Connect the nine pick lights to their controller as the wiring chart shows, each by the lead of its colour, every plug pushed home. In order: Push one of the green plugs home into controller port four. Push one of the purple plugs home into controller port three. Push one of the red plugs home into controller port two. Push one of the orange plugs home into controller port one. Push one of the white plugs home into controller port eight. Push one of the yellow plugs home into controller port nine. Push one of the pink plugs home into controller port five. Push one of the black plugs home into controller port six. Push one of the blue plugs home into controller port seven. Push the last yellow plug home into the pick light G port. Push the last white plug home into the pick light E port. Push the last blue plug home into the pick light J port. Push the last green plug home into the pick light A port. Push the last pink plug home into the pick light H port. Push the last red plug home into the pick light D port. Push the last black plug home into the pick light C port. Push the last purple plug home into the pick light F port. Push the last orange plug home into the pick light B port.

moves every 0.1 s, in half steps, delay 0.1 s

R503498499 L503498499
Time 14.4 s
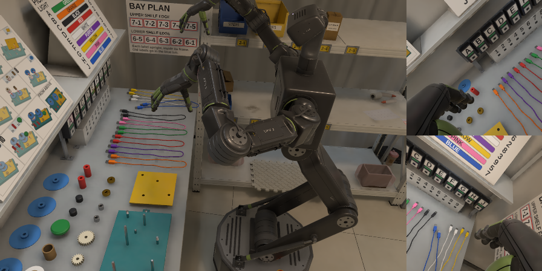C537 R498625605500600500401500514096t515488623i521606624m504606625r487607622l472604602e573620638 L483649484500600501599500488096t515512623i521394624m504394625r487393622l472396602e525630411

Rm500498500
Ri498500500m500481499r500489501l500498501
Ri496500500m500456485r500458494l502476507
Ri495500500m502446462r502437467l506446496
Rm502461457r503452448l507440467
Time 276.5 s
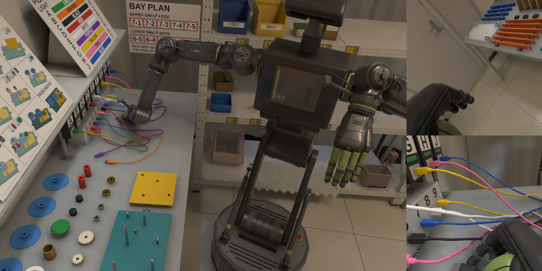C537 R417721569433570523523491597001t517535624i517558626m507544564r491541557l479540552e474633566 L589632398500600500543500590096t515512623i521394624m504394625r487393622l472396602e672612414

Rl500501499
Rm500501499r500501499
Rr500502499l500501500
R503496499
R508476497500498500500
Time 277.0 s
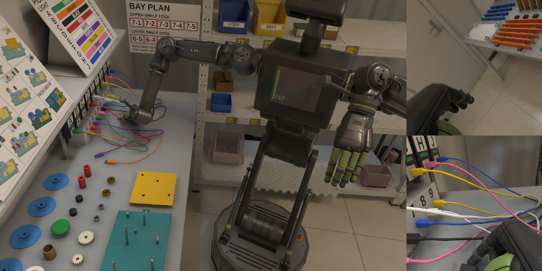C537 R419721568433570523523490597002t516534624i516558626m507545563r490542556l478541551e474632567 L589632398500600500543500590096t515512623i521394624m504394625r487393622l472396602e672612414

R514450492499496502500
R513430484498494506500
R508420473498494506500t500514496i502486495
R498416461498492506500t501517495i503483494
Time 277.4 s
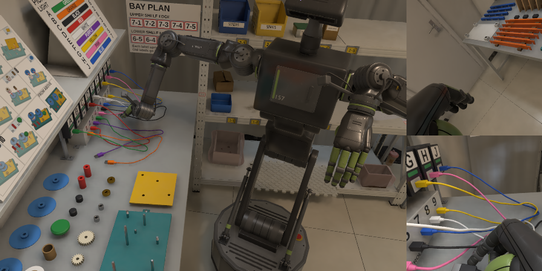C537 R421712566431570520520492598002t516534624i516558626m507545562r490543555l478542551e476627571 L589632398500600500543500590096t515512623i521394624m504394625r487393622l472396602e672612414

R487418450498492506500t501520493i503480492
R478426440497492507500t502522491i504478490
R471436433499492508500t502524490i505475489
R461456425499492508500t502527489i505473487
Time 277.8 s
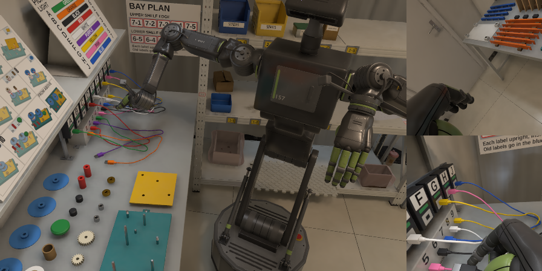C537 R418695555427567515515494599002t516535624i516558626m507545562r490543555l478542551e478622575 L589632398500600500543500590096t515512623i521394624m504394625r487393622l472396602e672612414

R452478421498492506500
R443494431498492506500t502525489i504475488
R439504446498494506500t503525489i504474488
R450510470t504526489i504473487
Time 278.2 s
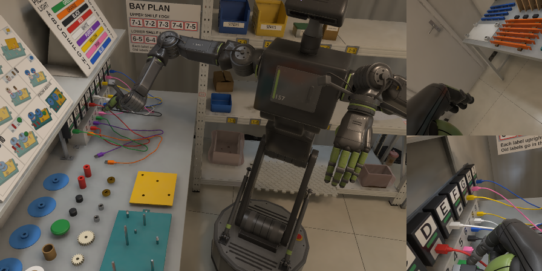C537 R407689539424564510510496599001t514535624i517558626m507545562r490543555l478542551e474629567 L589632397500600500543500590096t515512623i521394624m504394625r487393622l472396602e672612414

R461510489t505526489
R477504499
R493500502t505525490i505475489
Rt504517494i503482493l500500499
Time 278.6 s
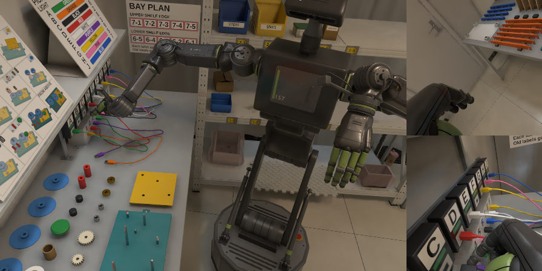C537 R397692534423563509509496600001t514535624i516558626m507545562r490543555l478542551e472634560 L589632398500600500543500590096t515512623i521394624m504394625r487393622l472396602e672612414

Rt503512496i502487495
hold
hold
Rl501500501
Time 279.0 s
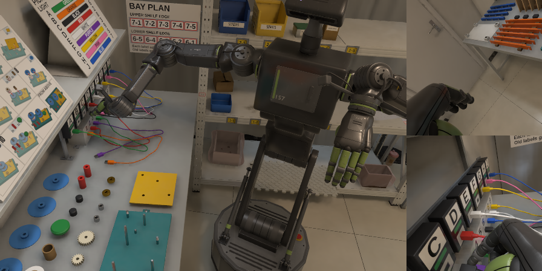C537 R397692535423563509509496600002t516535624i516558626m507545562r490543555l478542550e472634560 L589632398500600500543500590096t515512623i521394624m504394625r487393622l472396602e672612414

hold
hold
R500498500499504502500
R496498499499508504500
R494498498
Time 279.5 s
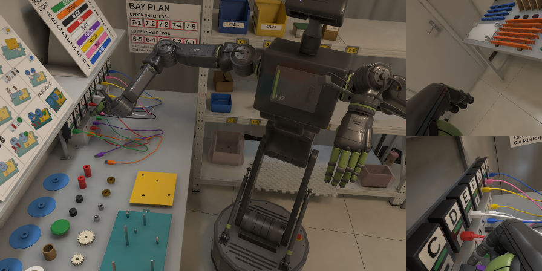C537 R397692535423563510510497599002t516535624i516558626m507545562r490544556l478542551e472634560 L589632398500600500543500590096t515512623i521394624m504394625r487393622l472396602e672612414

R494496500e495496490
hold
hold
hold
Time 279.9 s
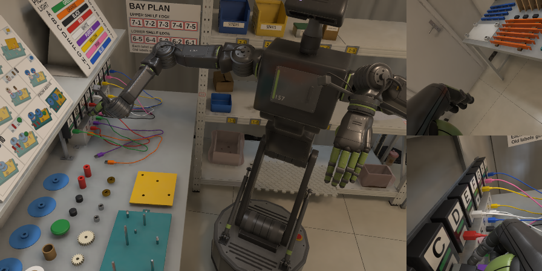C537 R395692534422562511512497599002t516535624i516558626m507545562r490544556l478542551e471634558 L589632397500600501543500590096t515512623i521394624m504394625r487393622l472396602e672612414

hold
hold
hold
R500498500
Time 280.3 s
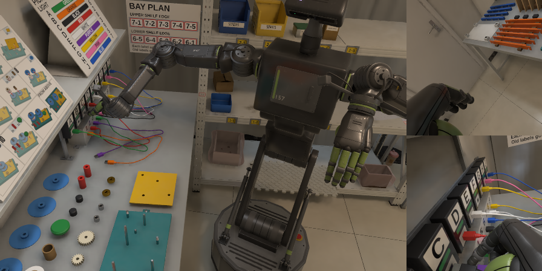C537 R396692535422562511512497599002t516535624i516558626m507545562r490544556l478542551e471634558 L589632398500600500543500590096t515512623i521394624m504394625r487393622l472396602e672612414

R498500499500498500500
R496498500
R493496502
R491494501
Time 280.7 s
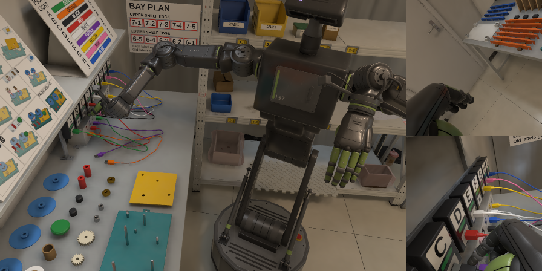C537 R394692534422562511511497599002t516535624i516558626m507545562r490544556l478542551e471634558 L589632398500600500543500590096t515512623i521394624m504394625r487393622l472396602e672612414

R489492502
Rt502515495i503484494
R496496500t502518494i503481493
Rt503520492i504478491
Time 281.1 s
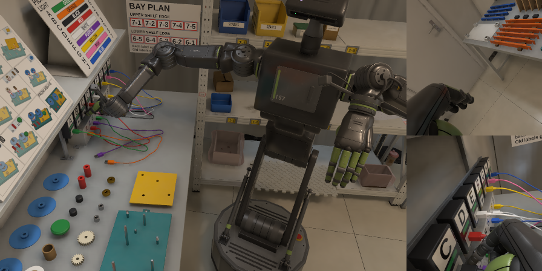C537 R393691535423562511511497599002t515535624i516558626m507545562r490544556l478542551e471635557 L589632397500600500543500590096t515512623i521394624m504394625r487393622l472396602e672612414

Rt503522492i504476490
Rt504525490i505473488
Ri504472487
Rt504525489
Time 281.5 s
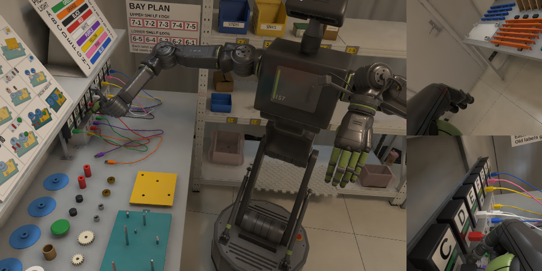C537 R393691535423562511511497599001t515536624i517559626m507545562r490544556l478542551e471635557 L589632398500600500543500590096t515512623i521394624m504394625r487393622l472396602e672612414

Rt505528487i506469484
R493498502t505531486i506467483
R489498502t504524490i505474488
R491498501t502508497i502491497
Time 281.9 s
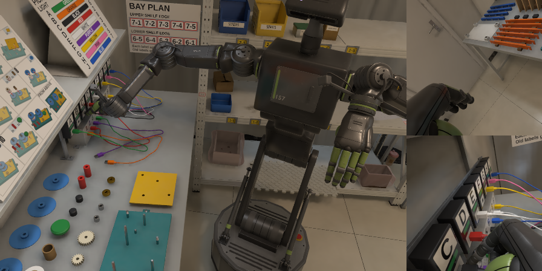C537 R392691535423562511511497599001t514536624i516558626m507545562r490544556l478542551e471635557 L589632397500600500543500590096t515512623i521394624m504394625r487393622l472396602e672612414

R496498500t501499500i500501500
R500500500t501496500i500503500
R506500502t501496500
R519500501502496501500
